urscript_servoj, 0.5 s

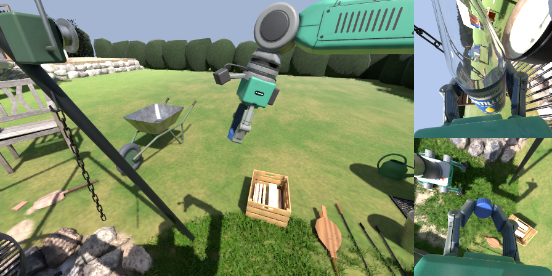R joints 127 24 71 89 -47 -76 -34, 497 -65 390, -1 28 -96, 100 3 0, 31. L joints 103 62 -37 82 28 58 -48, 77 995 74, -11 99 -13, 45 -7 -89, 64. Torso joints 304. Base. Head 0 27. Camera 134 6 567, 89 0 -46, 0 -100 0
servoj([2.2197, 0.4110, 1.2462, 1.5462, -0.8246, -1.3193, -0.5873]) # right
rq_move(187) # right
servoj([1.7985, 1.0880, -0.6425, 1.4390, 0.4929, 1.0139, -0.8349]) # left
rq_move(115) # left
set_torso([0.304])
set_base([0.000, 0.000, 0.0000])
set_head([-0.0011, 0.4748])

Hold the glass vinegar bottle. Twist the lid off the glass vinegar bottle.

servoj([2.2201, 0.4122, 1.2463, 1.5479, -0.8246, -1.3187, -0.5870]) # right
rq_move(208) # right
servoj([1.6665, 1.0091, -0.5867, 1.4047, 0.6405, 1.0281, -1.0897]) # left
rq_move(136) # left
